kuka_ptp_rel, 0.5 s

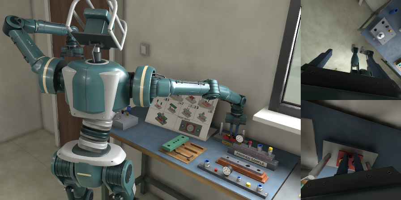R joints 81 64 -121 35 -59 66 148, 416 -671 846, -1 0 -100, -3 -100 0, 17. L joints -16 133 31 116 131 -80 40, 365 268 1161, 0 0 -100, 0 -100 0, 110. Torso joints 426. Base. Camera -1137 -439 1597, 92 15 -36, 18 -98 5

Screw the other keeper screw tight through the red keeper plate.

R: PTP_REL {A1 1.11, A2 1.00, A3 1.04, A4 1.44, A5 -2.00, A6 0.66, A7 -13.06}
R: GRIP(13.6)
L: PTP_REL {A1 -0.04, A2 0.06, A3 0.03, A4 -0.02, A5 0.02, A6 0.01, A7 0.01}
